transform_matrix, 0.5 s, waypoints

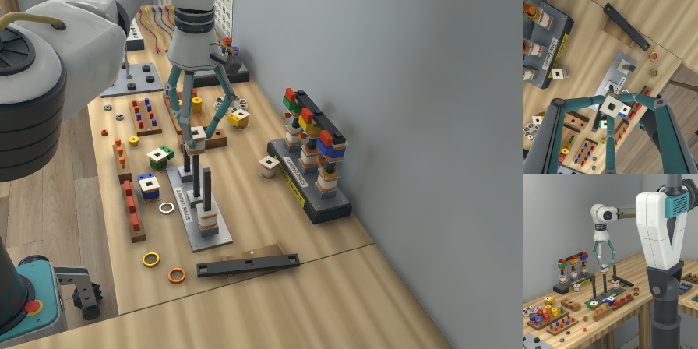R 494 -234 179, -1 1 -100, -99 11 1, 33, tips 0 -20 199, 21 12 200, -22 12 199. Base. Camera 285 -829 630, 39 65 -65, 89 -45 8
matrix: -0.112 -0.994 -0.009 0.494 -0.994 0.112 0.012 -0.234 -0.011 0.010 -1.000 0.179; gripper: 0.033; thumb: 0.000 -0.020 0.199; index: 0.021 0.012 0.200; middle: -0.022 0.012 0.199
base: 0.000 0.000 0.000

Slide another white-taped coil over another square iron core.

matrix: -0.111 -0.994 -0.009 0.493 -0.994 0.111 0.012 -0.234 -0.011 0.010 -1.000 0.076; gripper: 0.019; thumb: 0.000 -0.017 0.198; index: 0.012 0.008 0.197; middle: -0.014 0.010 0.197
